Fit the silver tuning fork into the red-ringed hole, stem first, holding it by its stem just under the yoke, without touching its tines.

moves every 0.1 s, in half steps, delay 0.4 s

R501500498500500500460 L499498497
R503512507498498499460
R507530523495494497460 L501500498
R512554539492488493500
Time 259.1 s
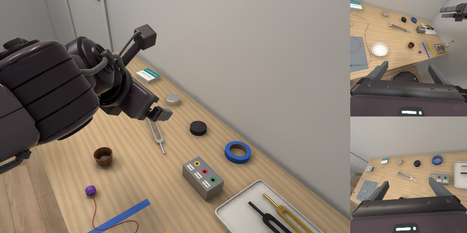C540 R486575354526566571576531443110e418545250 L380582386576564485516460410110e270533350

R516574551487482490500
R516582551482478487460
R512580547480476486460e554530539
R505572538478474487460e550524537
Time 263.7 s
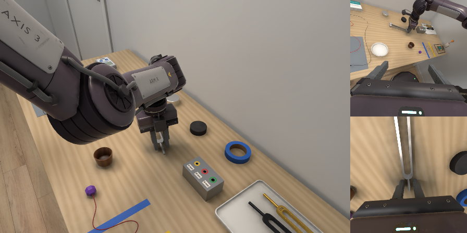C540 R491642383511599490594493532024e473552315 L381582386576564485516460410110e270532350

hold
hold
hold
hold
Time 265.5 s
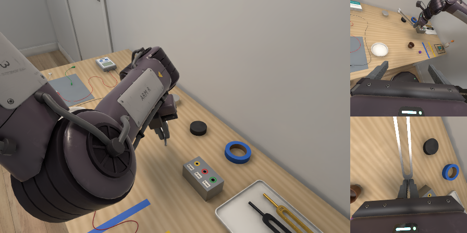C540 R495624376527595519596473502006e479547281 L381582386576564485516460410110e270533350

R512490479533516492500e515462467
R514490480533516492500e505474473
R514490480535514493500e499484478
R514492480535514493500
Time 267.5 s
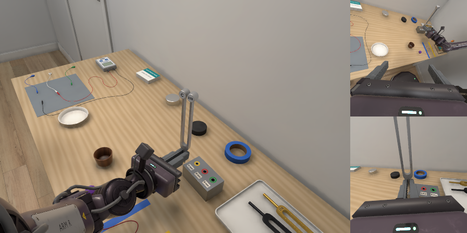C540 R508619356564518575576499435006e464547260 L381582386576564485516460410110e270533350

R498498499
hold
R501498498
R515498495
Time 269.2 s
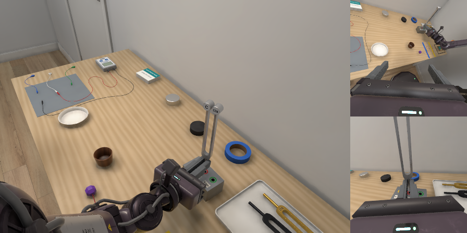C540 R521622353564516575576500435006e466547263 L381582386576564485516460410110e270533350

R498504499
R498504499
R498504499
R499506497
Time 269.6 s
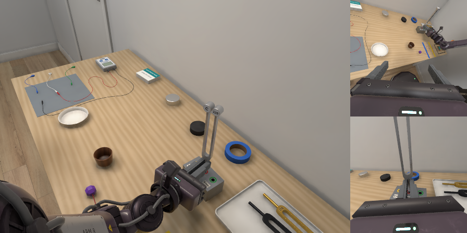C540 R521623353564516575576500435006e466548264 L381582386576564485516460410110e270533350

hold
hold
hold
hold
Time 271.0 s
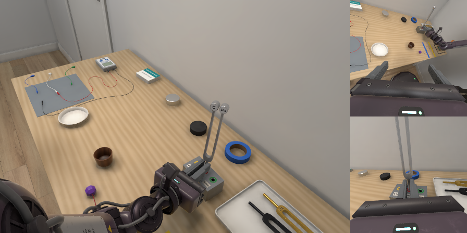C540 R521625353564516575576500435014e465549265 L381582386576564485516460410110e270533350

R507504504491500507500
R506502506489500507500
R506502506489500507500
hold
hold
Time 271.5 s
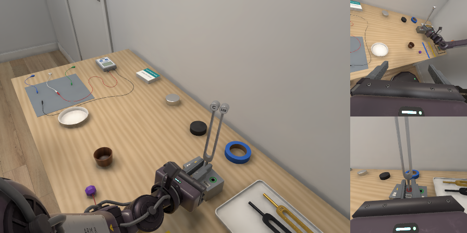C540 R522626353564520574576500435014e467548265 L381582386576564485516460410110e270533350

hold
R498498499500500500486
hold
hold
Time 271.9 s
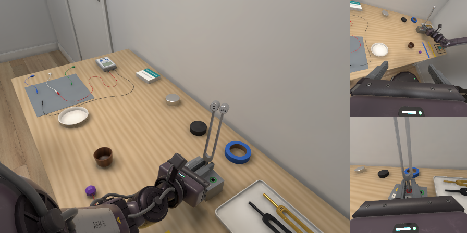C540 R523626354563526573576499435014e469546264 L381582386576564485516460410110e270533350

hold
hold
hold
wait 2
R498498496507500497500
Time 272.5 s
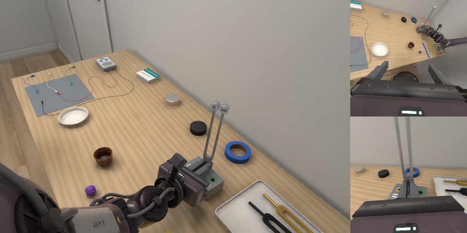C540 R523626354563526573576499435006e469546264 L381582386576564485516460410110e270533350

R499498495512500491500
R496498495514500488500
R496496495514500488500
R498500496509500493500
R499504497
R499508497
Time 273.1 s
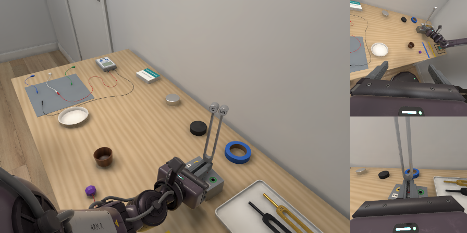C540 R523626354564519574576500435006e465550266 L381582386576564485516460410110e270533350

R498510499
R498510499
R498506499
R499502497
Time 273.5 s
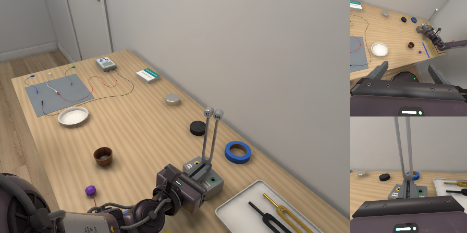C540 R522627354565512575576500435006e463552269 L381582386576564485516460410110e270533350

R499500497
hold
hold
R498498499500500500513
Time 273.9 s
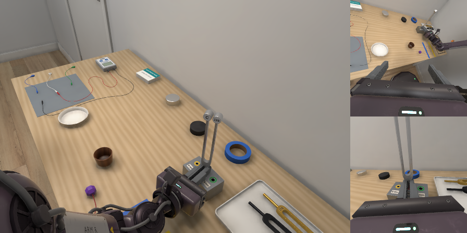C540 R522629354565512575576500435006e462554271 L381582386576564485516460410110e270533350

hold
hold
hold
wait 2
R499498497501500498523
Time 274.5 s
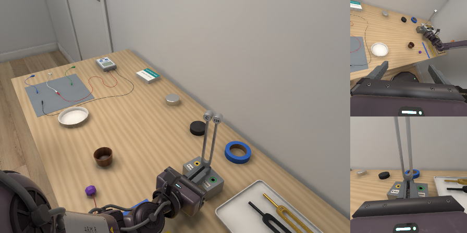C540 R522629354565512575576500435017e462554271 L381582386576564485516460410110e270533350

hold
hold
R500498500
R494498494
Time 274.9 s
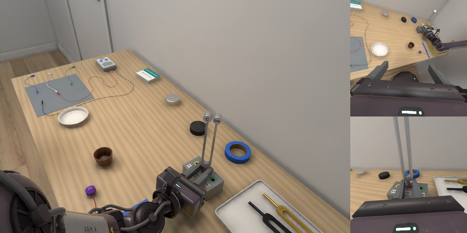C540 R522629354565512575576500435026e462554271 L381582386576564485516460410110e270533350

R486496485
R474494469498500503500
R462492454495500504500
R454488445492500505500
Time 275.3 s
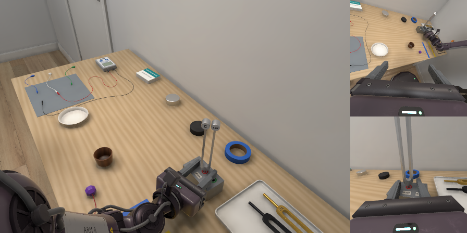C540 R522629353565512575576500435042e461554271 L381582386576564485516460410110e270533350

R448484439489500510500
R452482444489500510500
R463482457490500508500
R478488475494500506500
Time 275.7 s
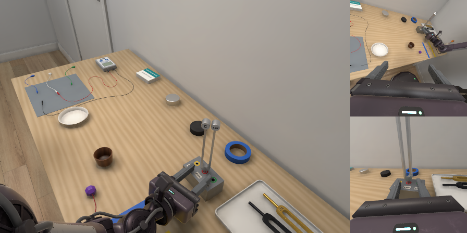C540 R516628346564515575576500435042e461548261 L381582386576564485516460410110e270533350

R490494489
hold
R500500500500500500500
hold
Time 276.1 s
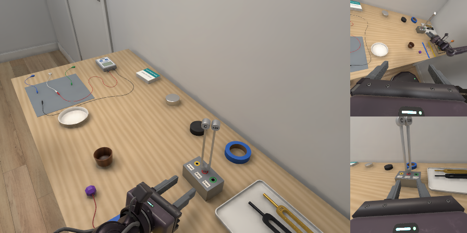C540 R506624335563526573576500435042e464539251 L381582386576564485516460410110e270533350

R499498497
hold
hold
hold
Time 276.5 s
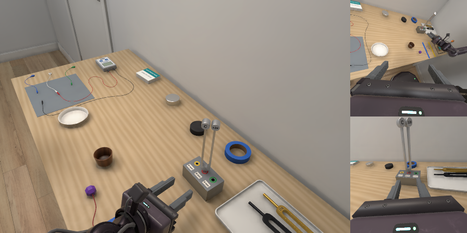C540 R506624335563527573576500435042e464539251 L381582386576564485516460410110e270533350

hold
hold
hold
hold
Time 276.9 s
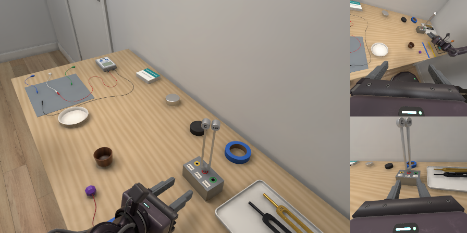C540 R506624334563527573576500435042e464539251 L381582386576564485516460410110e270533350

hold
hold
hold
hold
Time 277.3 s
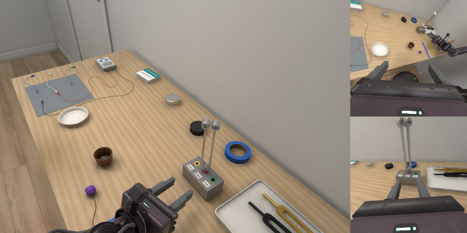C540 R506624334563527573576500435042e464539251 L381582386576564485516460410110e270533350

done
